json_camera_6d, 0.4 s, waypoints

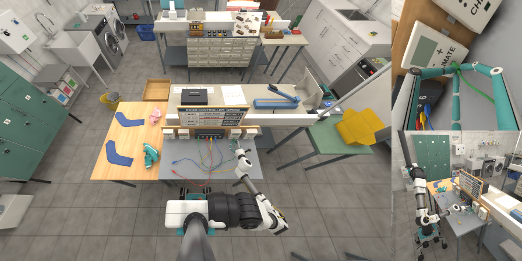R 360 103 1219, -3 -54 84, 1 84 54, 13, tips 0 -9 196, 14 6 199, -14 6 199. Base. Head 0 60. Camera 2019, -1 -50 -87
{"arm": {"position": [0.360, 0.103, 1.219], "rotation": [0.999, -0.028, 0.021, 0.012, 0.843, 0.538], "gripper": 0.013, "thumb": [0.000, -0.009, 0.196], "index": [0.014, 0.006, 0.199], "middle": [-0.014, 0.006, 0.199]}, "base": [0.000, 0.000, 0.000], "head": [-0.002, 1.051]}

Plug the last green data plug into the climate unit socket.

{"arm": {"position": [0.361, 0.113, 1.217], "rotation": [1.000, 0.000, -0.002, 0.002, 0.805, 0.593], "gripper": 0.016, "thumb": [0.000, -0.013, 0.199], "index": [0.014, 0.006, 0.199], "middle": [-0.014, 0.006, 0.199]}, "base": [0.000, 0.001, 0.000], "head": [-0.002, 1.052]}
